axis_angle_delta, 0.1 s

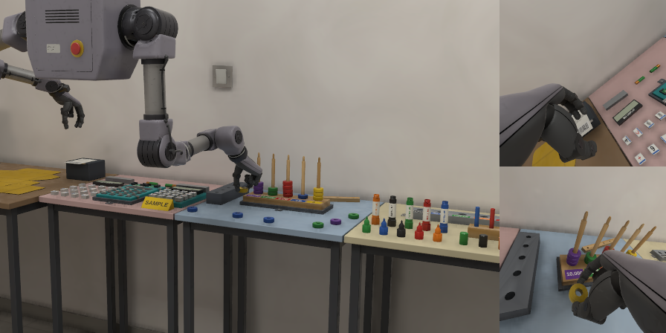R 454 -284 70, 11 27 -95, 85 -53 -5, 16, tips 13 25 124, 22 67 125, 5 44 69, -11 40 61, -27 38 55. L 439 462 243, 0 0 -100, -100 0 0, 48, tips 15 -15 124, 23 -78 125, 5 -78 125, -11 -40 66, -27 -38 59. Base. Camera -1507 -1339 526, 87 46 -17, 47 -88 1

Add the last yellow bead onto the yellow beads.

right position: 1.8 -3.4 3.8; rotation: 0.00 0.00 1.00 4.0; gripper: 0.1; thumb: 0.3 1.7 -0.4; index: -0.1 -1.6 -0.5; middle: 0.0 0.0 -0.3; ring: 0.0 0.0 -0.2; little: 0.0 0.1 -0.2
left position: 0.0 0.0 0.0; gripper: 4.8; thumb: 0.0 0.0 0.0; middle: 0.0 0.0 0.0; ring: 0.0 0.0 0.0; little: 0.0 0.0 0.0
base: 0.0 0.0 0.0
